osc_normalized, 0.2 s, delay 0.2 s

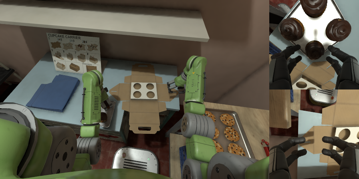R 548 -205 93, -2 14 -99, -14 98 14, 40, tips 18 -28 130, 18 28 131, -18 28 130, -18 -28 130. L 402 254 72, -1 0 -100, 69 73 0, 75, tips 18 46 147, 18 -46 146, -18 -45 147, -18 45 147. Base. Head 8 57. Camera 103 10 747, 54 8 -84, 14 -99 0

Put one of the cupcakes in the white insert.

[0.000, 0.000, 0.000, 0.000, 0.000, 0.000, 0.36, 0.000, 0.000, 0.000, 0.000, 0.000, 0.000, 0.000, 0.000, 0.000, 0.000, 0.000, 0.000, 0.000, 0.000, -0.048, 0.000, 0.000, 0.000, -0.20, 0.000, 0.000, 0.000, 0.000, 0.000, 0.000, 0.000, 0.000, 0.000, 0.000, 0.000, 0.000, 0.000, 0.000, 0.000, 0.000, 0.000]
